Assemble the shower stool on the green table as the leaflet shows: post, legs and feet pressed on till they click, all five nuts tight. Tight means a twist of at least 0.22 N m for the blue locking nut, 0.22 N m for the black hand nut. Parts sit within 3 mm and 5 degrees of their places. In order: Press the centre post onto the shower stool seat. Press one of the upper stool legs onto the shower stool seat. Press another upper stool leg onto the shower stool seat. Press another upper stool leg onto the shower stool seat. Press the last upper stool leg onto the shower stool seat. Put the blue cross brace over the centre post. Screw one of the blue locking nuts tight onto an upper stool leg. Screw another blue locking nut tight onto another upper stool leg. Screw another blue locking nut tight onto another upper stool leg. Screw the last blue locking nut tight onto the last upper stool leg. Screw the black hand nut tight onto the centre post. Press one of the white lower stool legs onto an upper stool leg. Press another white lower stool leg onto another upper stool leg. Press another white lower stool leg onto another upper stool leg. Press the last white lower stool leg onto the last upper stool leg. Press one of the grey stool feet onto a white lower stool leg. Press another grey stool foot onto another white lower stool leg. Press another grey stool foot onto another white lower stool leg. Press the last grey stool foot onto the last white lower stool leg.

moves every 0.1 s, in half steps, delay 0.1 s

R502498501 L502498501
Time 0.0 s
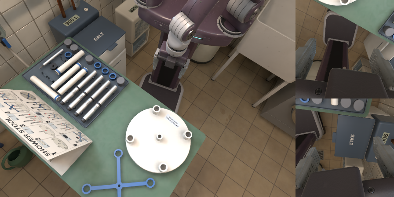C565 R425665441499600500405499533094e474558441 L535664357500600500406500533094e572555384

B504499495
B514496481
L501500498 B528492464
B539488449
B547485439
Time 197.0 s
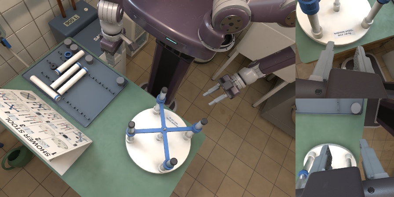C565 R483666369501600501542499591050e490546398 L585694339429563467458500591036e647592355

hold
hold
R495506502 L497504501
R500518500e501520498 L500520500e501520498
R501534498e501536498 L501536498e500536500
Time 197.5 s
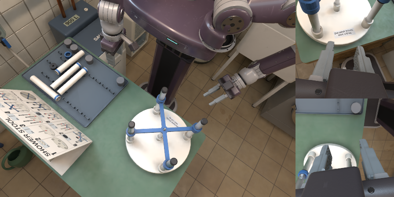C565 R483667369501600501542499591050e490547398 L585694340429563467458500591036e647592355

R500546500e499544497 L500544500e500544500
R497548501e499546497 L497544501e500546500
R497540501e501542503 L496538500e500540500
R496524500e503528508 L497524501e498526499
hold
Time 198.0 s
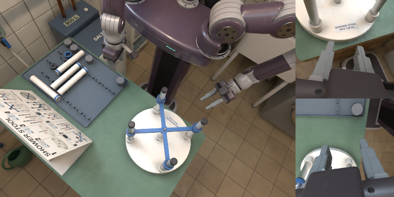C565 R484677369500600501542499591050e490558397 L585705339429563468458500591036e647603355

hold
hold
hold
hold
R480506511502498496494 L480510496499502502500
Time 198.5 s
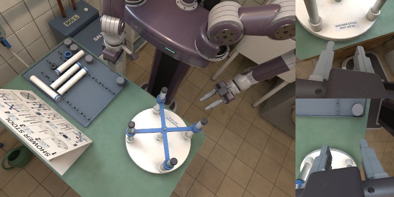C565 R484678369500600501542499591050e490559398 L585706339429563468458500591036e647604355

R458512521506494492500 L462524488498504504500
R439520530507490488500 L445538482499506506500
R423526536506488487500 L434544477499506506500
R415532544504486486500 L427548477497506507500
R413534549502484486500 L424552480495506507500
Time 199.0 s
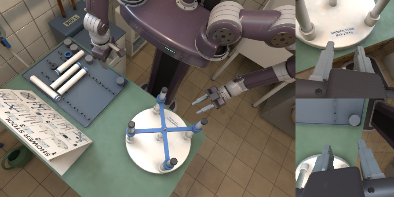C565 R472682374508600505536493593044e481562397 L575714336425559470462498592036e644616345

R416536552500484489500 L427552483496506505500
R417538555499484493500 L433548484497504503500
R418540558498484495500 L448540488497502501500
R418540558495484496500 L462530492497502501500
R421542561495484498500 L480516496
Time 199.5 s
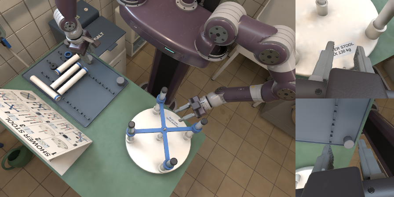C565 R450692388518598506521490597044e461572401 L557727331421555473467499594036e630634329

R422544562496482500500 L494506499498500499500
R425544565496482500500
R427546566495482502500e434542536 L502498501e503500499
R430550565493482506500
R431554563494480508500
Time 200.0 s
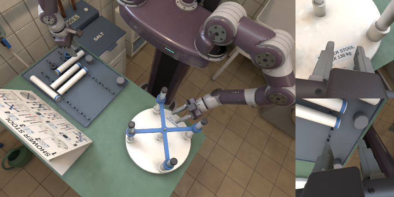C565 R430704404520598503506495600044e444584410 L555729330421554473467500595036e627637326

R434558565495480511500
R439562563495478515500
R448568554496478520500
R459570543497478523500
R473558525498482519500
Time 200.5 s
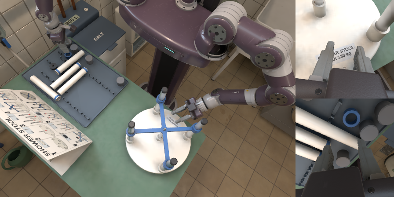C565 R414720420510599500488501599044e434599422 L555729330421554473467500595036e627637326

R486540511500488515500
R494522504
R499506502502498505500
hold
hold
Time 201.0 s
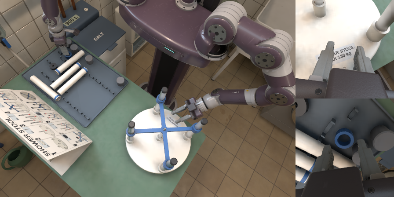C565 R410730424500600500478500598044e433607425 L555729330421554473467500595036e627637326

R500500500
hold
hold
L503498499
hold
L502500501
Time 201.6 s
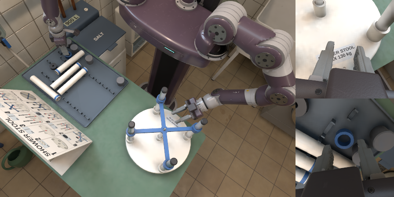C565 R410730424499600501478499598044e433607424 L555729330421554473467500595036e628637326

hold
hold
R502510501
R503522499498498499500
R503534499
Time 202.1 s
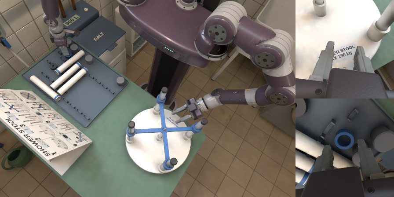C565 R410731424500600501478499598044e433607424 L555729330421554473467500595036e628637327

R500536500499500502500
R500530500
R500520500
R500510500
hold
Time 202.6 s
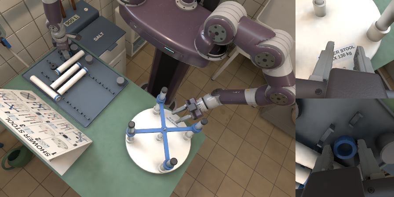C565 R410738423499600500478500597044e432615424 L555729330421554473467500595036e628637327

hold
hold
hold
R501498503
hold
R502498501
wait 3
R502500501500500500460
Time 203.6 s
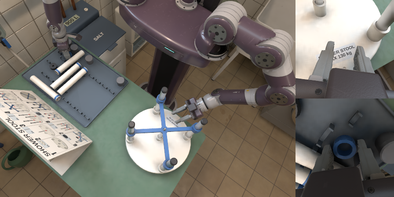C565 R410739424499600500478500597044e432615425 L555729330421554473467500595036e628637327

R502500501500500500460
R500500500500500500463
R500498500
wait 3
R500478500 L502508501
R500454500501498498500 L502518501
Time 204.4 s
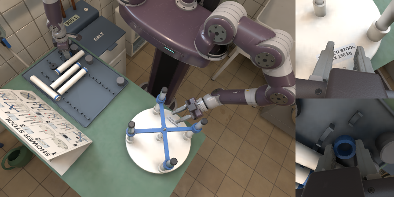C565 R410739424499600500478500597037e432615425 L555729330421554473467500595036e628637327

R505440493501484494500 L503520499
R512436483500468491500 L503516499
R522428466500448485500 L500514500
R531424450500430480500 L500512500
R539426436500422480500 L500508500
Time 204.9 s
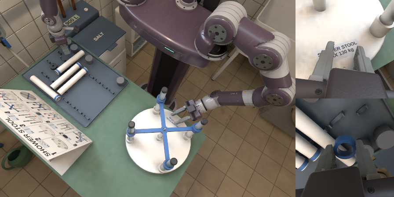C565 R413724420504600501457501590037e434601421 L555734330421554473467500595036e627641327

R545432428497422481500
R549438423496424483500
R551442420498426486500
R552446418497428488500
R552448418496428489500
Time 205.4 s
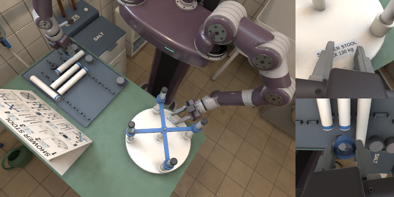C565 R423708403515599507413510548037e441586406 L555734330420553472468500595036e627642328

R554452417495430491500e556466448
R556454418494430493500
R556456418494432493500
R556456418492432492500
R559460417492432492500
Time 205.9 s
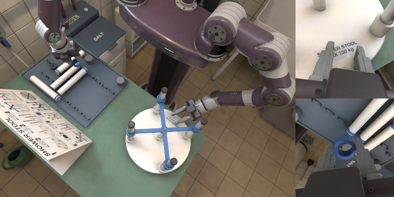C565 R438694379514598515404517479037e455577392 L555734330420553472467500595036e627642328

R560460417492434494500
R562460418491434496500
R564462419491434496500
R564462419491432496500
R564464419489432495500
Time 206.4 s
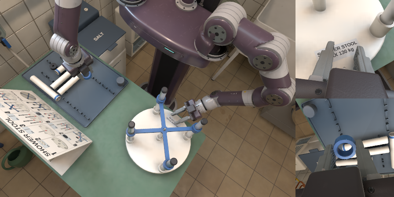C565 R454683358507599516434516427037e470570383 L555734330420553472467500595036e627642328

R564464419489432495500
R564464419491432496500
R567462418490432498500
R569464419488432497500
R570466421488428497500
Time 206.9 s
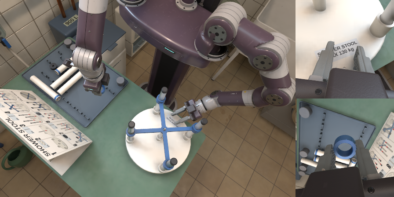C565 R472674337501599510489510401037e483567377 L555734330420553472467500595036e627642328

R570466421488426497500
R570468420488424497500
R572470420490420498500
R570478426490416498500
R564488434493414497500
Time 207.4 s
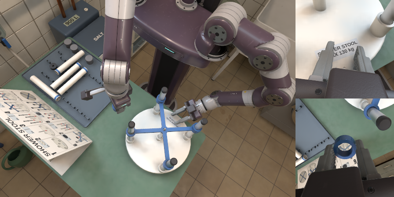C565 R490665316498600501555502416037e494568371 L555734330420553472467500595036e627642328

R549500449497416497500e522518466 Le496504494
R533510464499424497500
R518516479501442498500
R508518492502458501500
R501510498500478500500
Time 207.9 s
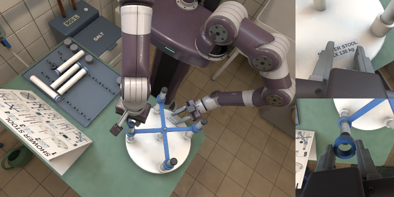C565 R502666304500600499595500470037e499573364 L555734330420553472467500595036e627642328

hold
hold
hold
R497508501
R497516501
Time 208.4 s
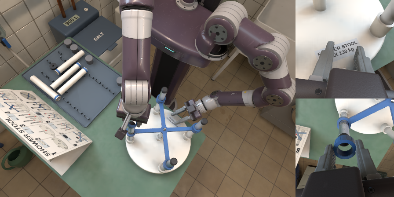C565 R502667304500600499598500479037e499574363 L555734330420553472467500595036e627642328

R497522501
R498524499
R498532499
R499544502
R499560502
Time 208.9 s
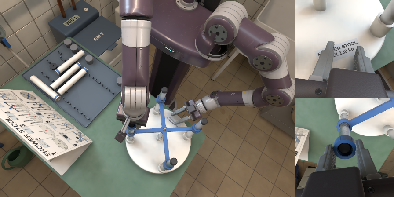C565 R502673303500600499598500479037e499578361 L555734330420553472467500595036e627642328

R499570502
R499568502
R500558500
R499544502
R499530502
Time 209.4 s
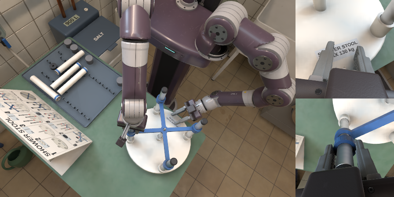C565 R502690304500600500598500479037e500589357 L555734330420553472467500595036e627642328

R499514502
R499504502500506500500
R500504500500544500500
R500504500500588500500
R499504502500610500500
